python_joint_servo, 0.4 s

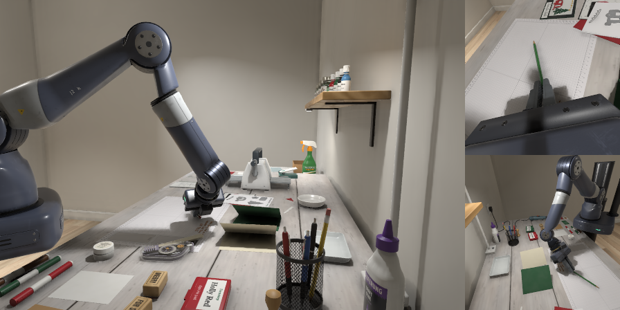R joints 17 66 83 61 58 37, 541 23 21, 14 73 -67, 98 -19 0, 6. Torso joints 496. Camera 157 -759 323, 55 83 -14, 83 -55 0
arm.servo_j([0.301, 1.159, 1.441, 1.063, 1.006, 0.645])
arm.gripper.move(0.006)
torso.move(0.496)

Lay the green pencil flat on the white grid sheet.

arm.servo_j([0.303, 1.169, 1.436, 1.063, 1.005, 0.641])
arm.gripper.move(0.022)
